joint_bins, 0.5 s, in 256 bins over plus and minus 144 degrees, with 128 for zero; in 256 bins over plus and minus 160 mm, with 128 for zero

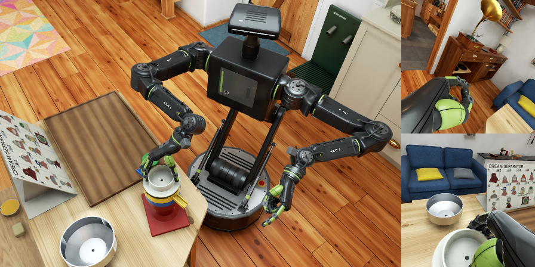R joints 103 13 -93 87 58 -100 140, 590 -34 1005, 41 22 -88, 49 -87 1, 85, tips 15 -11 123, 21 88 125, 4 91 125, -12 87 122, -27 88 109. L joints 80 85 -81 128 29 -42 140, 519 298 1019, 64 -63 -43, -70 -71 0, 0, tips 32 -78 94, 29 -110 121, 6 -40 64, -10 -37 59, -22 -38 54. Torso joints 338. Base. Camera 1061 375 1965, -57 -31 -76, -52 85 3

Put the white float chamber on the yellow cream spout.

127 128 127 128 127 129 129 185 128 128 128 128 128 128 128 128 128 128 128 128 128 128 128 128 128 128 128 128 128 128 0 128 128 128 128 128 128 128 128 128 128 128 128 128 128 128 128 128 128 128
